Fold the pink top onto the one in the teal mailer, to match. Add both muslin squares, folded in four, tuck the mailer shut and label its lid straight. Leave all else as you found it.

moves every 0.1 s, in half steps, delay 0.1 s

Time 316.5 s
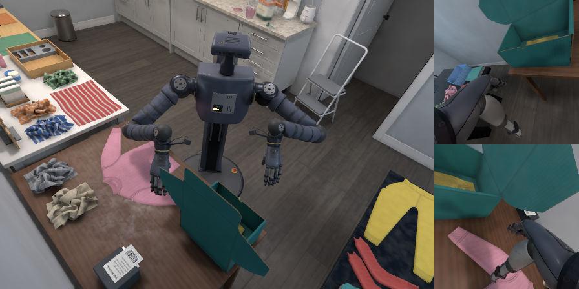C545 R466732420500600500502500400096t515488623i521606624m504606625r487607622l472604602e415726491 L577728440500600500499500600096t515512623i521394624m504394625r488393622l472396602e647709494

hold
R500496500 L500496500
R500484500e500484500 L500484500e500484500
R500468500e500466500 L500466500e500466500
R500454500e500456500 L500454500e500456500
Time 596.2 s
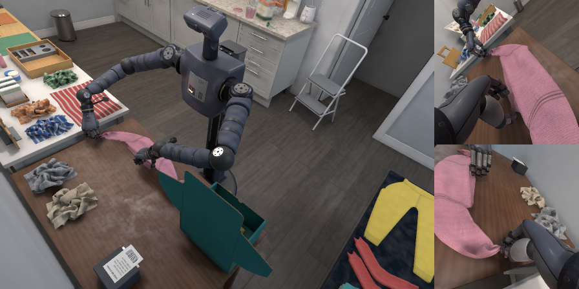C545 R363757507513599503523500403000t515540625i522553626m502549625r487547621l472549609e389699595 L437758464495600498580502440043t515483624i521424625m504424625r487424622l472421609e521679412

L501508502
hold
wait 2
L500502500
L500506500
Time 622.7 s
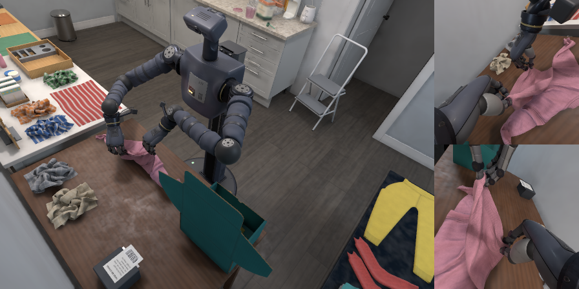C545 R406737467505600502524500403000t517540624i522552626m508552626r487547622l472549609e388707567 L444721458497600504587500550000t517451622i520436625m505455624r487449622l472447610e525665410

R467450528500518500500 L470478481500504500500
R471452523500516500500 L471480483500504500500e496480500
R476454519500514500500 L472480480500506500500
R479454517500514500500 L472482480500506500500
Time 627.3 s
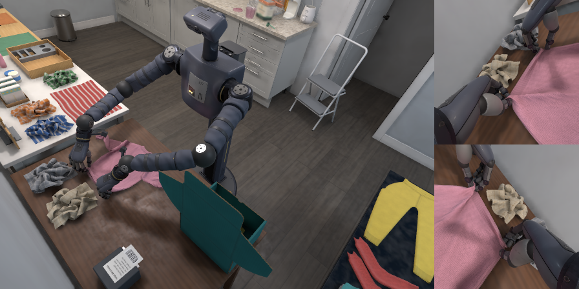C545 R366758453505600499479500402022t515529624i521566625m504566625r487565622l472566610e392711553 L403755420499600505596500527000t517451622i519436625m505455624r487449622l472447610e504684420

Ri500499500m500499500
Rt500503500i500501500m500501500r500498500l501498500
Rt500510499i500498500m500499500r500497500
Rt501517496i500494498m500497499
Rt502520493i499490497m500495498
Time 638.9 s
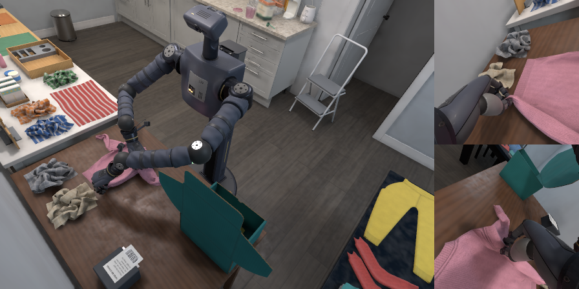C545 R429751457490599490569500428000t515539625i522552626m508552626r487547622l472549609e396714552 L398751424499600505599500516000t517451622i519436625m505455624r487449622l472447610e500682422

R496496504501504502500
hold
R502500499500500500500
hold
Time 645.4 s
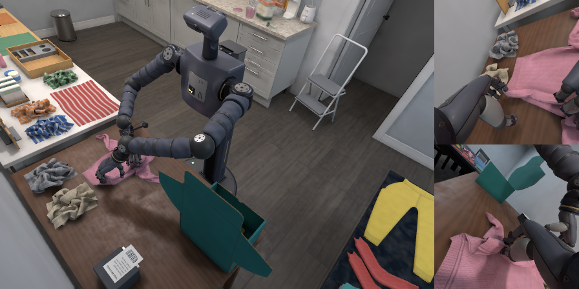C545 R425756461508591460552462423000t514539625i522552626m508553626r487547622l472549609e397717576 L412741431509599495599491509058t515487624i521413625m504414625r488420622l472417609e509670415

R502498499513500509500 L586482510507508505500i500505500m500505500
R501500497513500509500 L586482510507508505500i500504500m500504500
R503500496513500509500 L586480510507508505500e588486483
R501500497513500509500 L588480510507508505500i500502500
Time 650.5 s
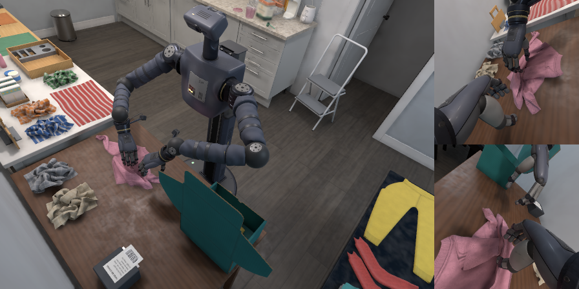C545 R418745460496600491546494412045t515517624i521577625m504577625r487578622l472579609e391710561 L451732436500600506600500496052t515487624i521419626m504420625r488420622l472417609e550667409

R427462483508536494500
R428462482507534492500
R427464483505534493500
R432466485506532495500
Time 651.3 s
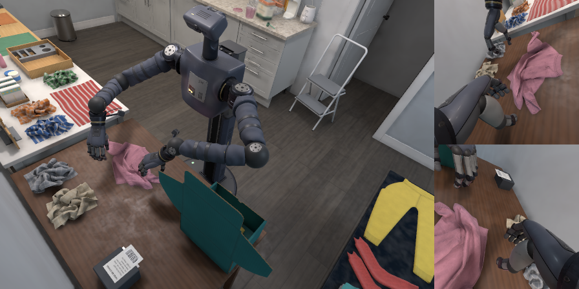C545 R392732455504600500505500400047t515516624i521577625m504578625r487578622l472580609e387702556 L451732436500600506600500496052t515487624i521419626m504420625r488420622l472417609e550667409

R507510492500490500500 L497508499500486500500t500496500i500504499m500504500r500505500l500505500
R514518484500482500500 L494516496502472499500t500495500i500505499m500505500l500506500
R517520480500480500500 L492520497502466499500i500505500m500505500r500505500
R515518481500482500500 L491518496501466502500t500496500i500502500m500501500
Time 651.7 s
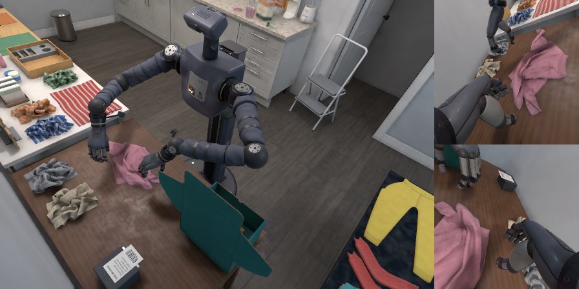C545 R394734453504600501513500401047t515516624i521577625m504578625r487578622l472580609e388703553 L450734436500600506600500509044t515483624i521423625m504424625r488424622l472422609e549670409

R516518483500482500500 L492518497501466502500t501483497i500508499m500504499e487516500
R514520484500482500500 L493518499501466502500t500496500i500503500m500501500
R514520484500480500500 L492518497500468500500t501487497i500508499m500505499
R516520483499480498500 L492520497500468500500t500508502i500497501m500499501
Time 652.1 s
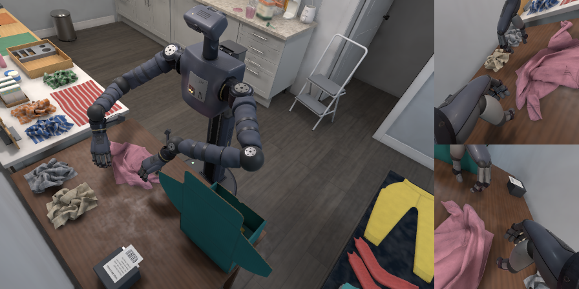C545 R397738449504600501525500403047t515516624i521577625m504577625r487578622l472580609e390704549 L448738435497600507595500531029t515472623i521429625m504427625r488425622l472423609e546673409

R517518480499482498500 L492518497500466500500t500508501
R515518481500482500500 L494518496500466500500
R514518484500480500500 L492518497501466502500
R514518484500480500500 L492520497501466502500
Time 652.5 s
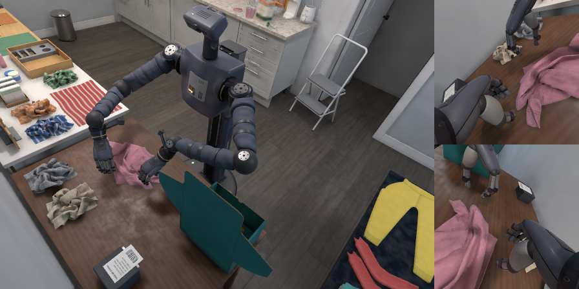C545 R400742445504600502539500408047t515516624i521577625m504578625r487578622l472580609e392705544 L447742434496600506584500554038t515479624i521427626m504426626r488425622l472423609e542678410

R513518482500482500500 L493520499500468500500e469518505
R515518481500482500500 L493518499500468500500
R516520483500482500500 L492518497500466500500
R514518484500482500500 L492518497502468499500
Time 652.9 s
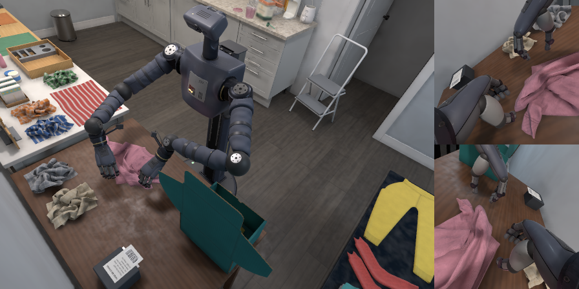C545 R404747441504600503553500415047t515516624i521577625m504578625r487578622l472580609e396705536 L445747434493600505566501575039t515481624i521426626m504426626r488425622l472423609e534684412

R511510490500488500500 L495510498500482500500
L500504500500494500500
hold
hold
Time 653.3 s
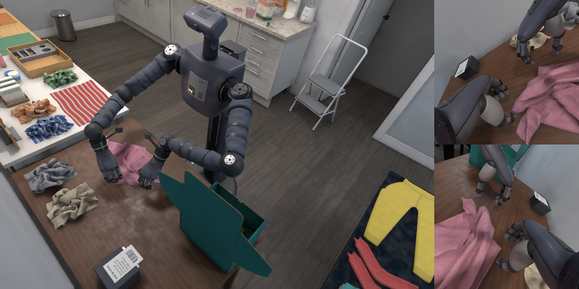C545 R406749439504600503559500420047t515516624i521577625m504578625r487578622l472580609e397705533 L444749433493600505556500583039t515481624i521426626m504426626r488425622l472423609e531686413

R498500501
hold
R500512500 L497510499
R504530500501498502500 L496530497499500498500
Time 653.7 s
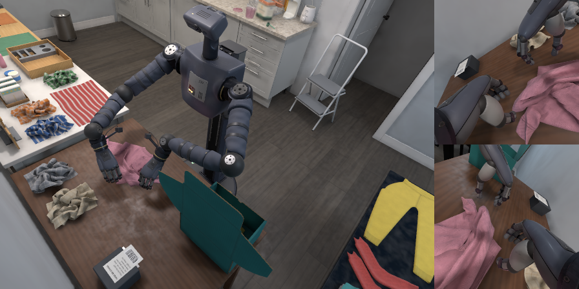C545 R405750439504600503559500419047t515516624i521577625m504578625r487578622l472580609e397705534 L444749433493600505556500583039t515481624i521426626m504426626r488425622l472423609e531687413

R507544501 L495546498
R507550501499496503500 L495550498497500499500e486518507
R506538499e506508499 L495536498497500499500e488512506
R503518501 L497516499
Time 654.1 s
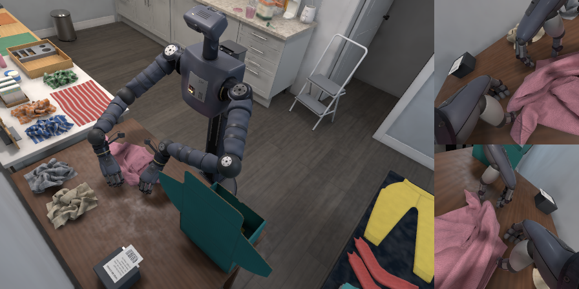C545 R407759439502600503561501421047t515516624i521577625m504578625r487578622l472580609e399708533 L443759433494600504556500583039t515481624i521426626m504426626r488425622l472423609e529691414

R500502500501500502500
hold
R500498500500500500500
hold
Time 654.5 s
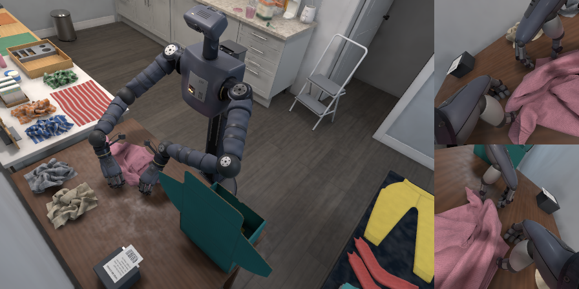C545 R407760439502600503561502421047t515516624i521577625m504578625r487578622l472580609e399707533 L443759433494600504556500583039t515481624i521426626m504426626r488425622l472423609e529691414

hold
hold
R500498500 L501498502
hold
hold
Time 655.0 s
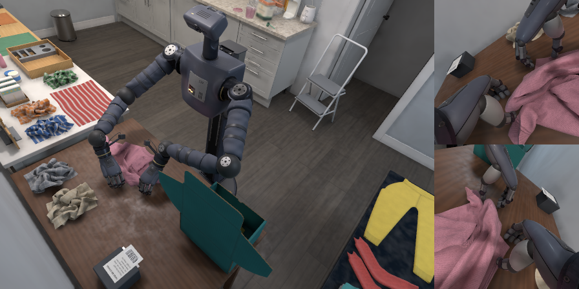C545 R407759440502600503561502421047t515516624i521577625m504578625r487578622l472580609e399707533 L443759433494600504556500583039t515481624i521426626m504426626r488425622l472423609e529691414

hold
R501500502 L498502501
R501504502 L498506501
R500508500 L500508500
R500508500 L500508500
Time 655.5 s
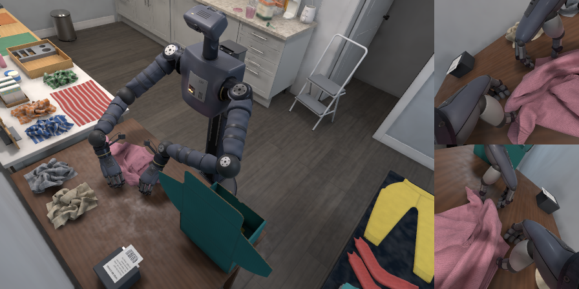C545 R407760440502600503561501421047t515516624i521577625m504577625r487578622l472580609e399708533 L442760433494600504556500583039t515481624i521426626m504426625r488425622l472423609e529691415

R500508500 L500508500
Rm501501500
Lm500499500
Rt500501500
hold
Lm500499501
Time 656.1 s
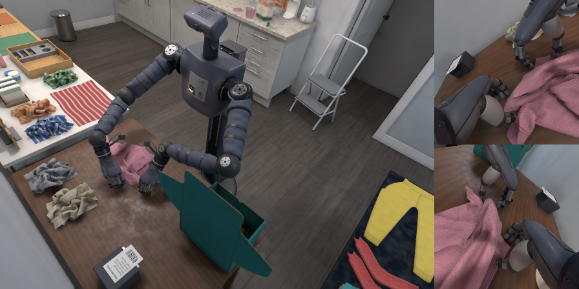C545 R407760440501600503561502421047t515515624i521577625m504577625r487578622l472580609e400708533 L442760433494600503556501583039t515480624i521426626m504426625r488425622l472423609e529692415

Rm500502501
R499508503t500505500i500496500m500496500r500495500l500494500 Lt500495500i500506500m500503501r500506499l500506500
L500508500m500504501
Rt500505500i500496500m500495500r500495500l500494500 Li500506500r500506500l500506500
Rt500505500i500496500m500496500r500495500l500494500 Lt500496500i500506499m500505500r500504500l500505500
Ri500496500m500496500r500495500l500494500 Lt500496500i500506500r500504500l500505500
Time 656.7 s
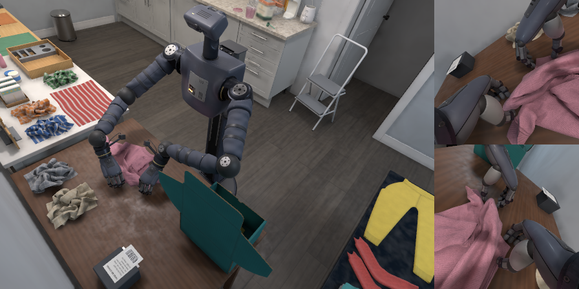C545 R407760440501600503561502421041t515517624i521573625m504573625r487573622l472574609e399708533 L442760433493600503556501583030t515476624i521433626m504428625r488432622l472430609e529692415

Rt500505500i500496500m500496500r500495500l500495500 L502510504i500505500m500505500r500505500l500505500
Rt500506500i500496500m500496500r500494500l500495500 L503510501t500496500i500505500m500504500r500505500l500505500
Ri500496500m500496500r500494500l500495500 Lt500496500i500506500m500504501r500505500l500505500
Rt500507499i500496500m500496500r500494500l500495500 Lt500496500i500505500m500504501r500505500l500505500
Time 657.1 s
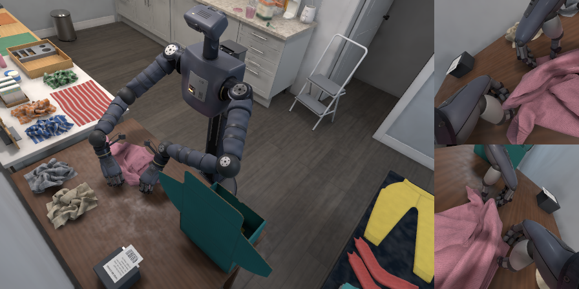C545 R407760440501600503561502421034t515519625i521568625m504568625r487566622l472567609e399708533 L442760433494600503556501583021t515473624i521440625m504433625r488437622l472436609e529692415

Rt500507499i500496500m500496500r500494500l501495500 Lt500495500i500505500m500504500r500505500l500505500
Ri500496500m500496500r500494500l501495500 Lt500495500i500506500m500505500r500505500l500505500
Rt500506500i500496500m500496500r500494500l500495500 Lt500495500i500506500r500505500l500505500
Ri500496500m500496500r500494500l500495500 Lt500494500i500506499m500504500r500505500l500505500
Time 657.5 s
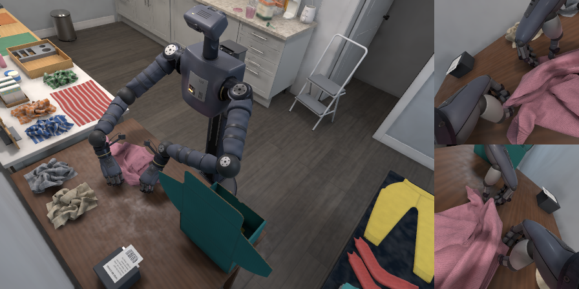C545 R407760440501600503561502421025t514524624i521563625m504563625r487559622l473560609e399708533 L442760433494600503556501583012t515469625i521446626m504438625r488444622l472442609e529692415

Rt501506500i500496500m500496500r500494500l500495500 Lt500494499i500506498m500504500r500505500l500505500
Rt501507500i500496500m500496500r500494500l500495500 Lt500493499m500504500r500505500l501505500
Rt501507500i500496500m500496500r500494500l500495500 L500508496t500492499m500504500r500505500l501505500
Rt500507500i500495500m500495500r500495499l500495500 Lm500504500r500504500
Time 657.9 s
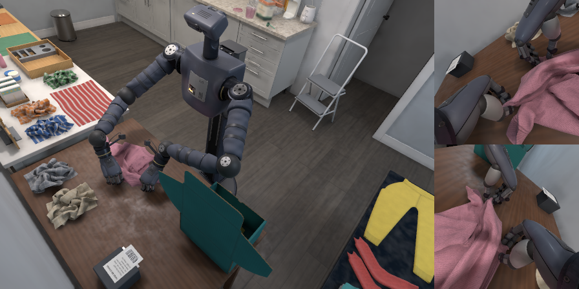C545 R407760440501600503561502421016t515528625i521558625m504558625r487551622l472554609e399708533 L443760434494600504556500583005t515467625i521451625m504443625r488450622l472448609e529692415

Rt500508499i500495500m500495500l500496500 L500510496t500492499m500504500
Rt500508499i500495500m500495500 Lt500491499m500504500
R499508498t500508500i500495500m500495500 Lt500490499m500505500
R499508498i500494499m500495500 L500510496t500489499i499500500m500505500
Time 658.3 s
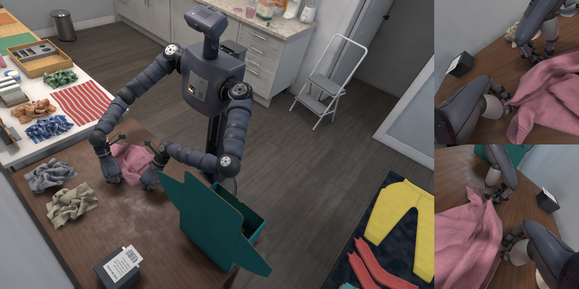C545 R407760440501600503561502421004t515534625i521553626m504552625r487547621l472549609e399708533 L443760434494600504556500583002t515465626i522450625m504447625r488453622l473451609e529692415

Rt500502500i500494499m500495500 Lt500493498m500505500
Rt502520493i499489496m500495497 L500510496t501485495i499505498m500503498
Rt504536484i498481492m500491495 L500510496t503468487i499515494m501507496
Rt506547473i497476487m501488492 Lt506454477i498522490m501510494
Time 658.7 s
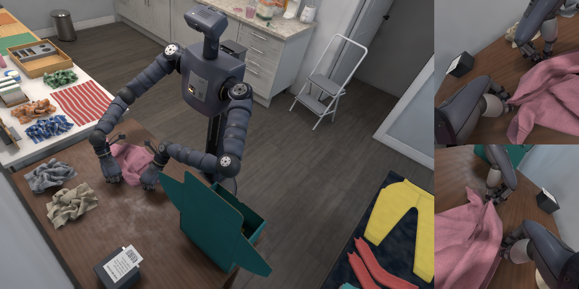C545 R407760440501600503561502421000t515534625i521549625m504549626r487547621l472549609e399708533 L442760433494600504556500583000t515464626i521448626m504450626r488453622l473451609e529692415

Rt506546474 Lt507451472i497524487m501512493
Rm502490494
Li496526487
R500510500i496474486m502489494 L501510497
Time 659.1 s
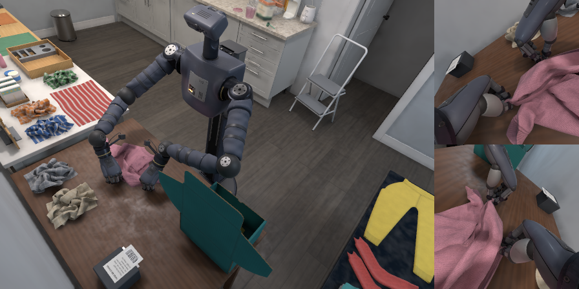C545 R407760440502600503561501421000t516538625i522551626m504547624r487547621l472549609e399708533 L442760433494600504556500583000t514460625i522447626m503451625r488453622l473451609e529692415

hold
Rt506544474m502489494
R498510501i496473486
hold
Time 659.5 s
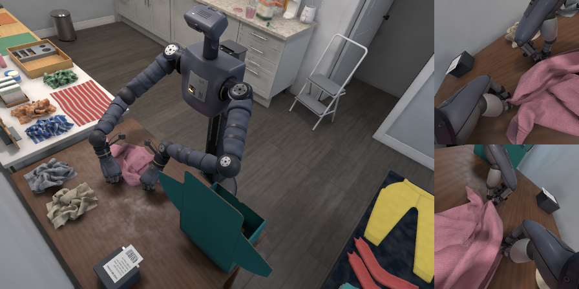C545 R407760440502600503561501421000t516539625i522551626m503547625r487547621l472549609e399708533 L442760433494600504556500583000t515460625i522447627m503451624r488453622l473451609e529692415

hold
hold
hold
R498510501
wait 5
R497512504 L500512496
L500510496
R498510501
